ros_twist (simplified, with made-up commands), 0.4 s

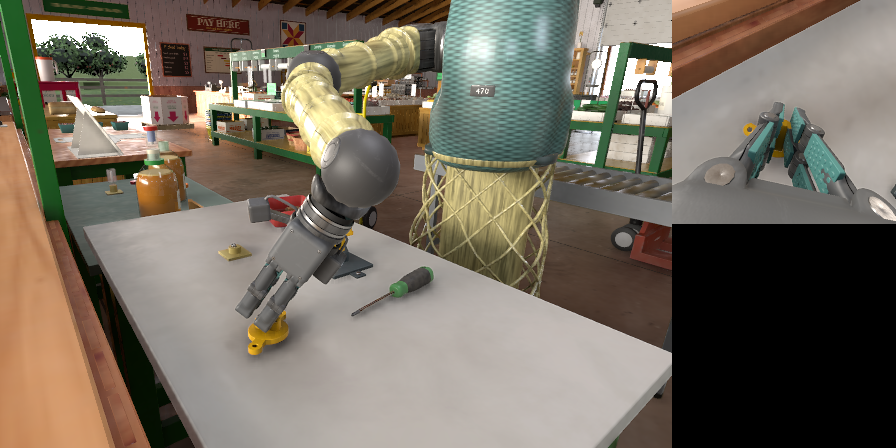R 985 -109 47, 13 -53 -84, -97 -24 0, 12. Camera 1374 209 331, -84 -45 -32, -48 88 2

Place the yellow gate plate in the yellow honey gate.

twist: {linear: {x: -0.095, y: -0.017, z: 0.085}, angular: {x: 0.00, y: 0.00, z: 0.34}}
gripper: {position: 0.007}
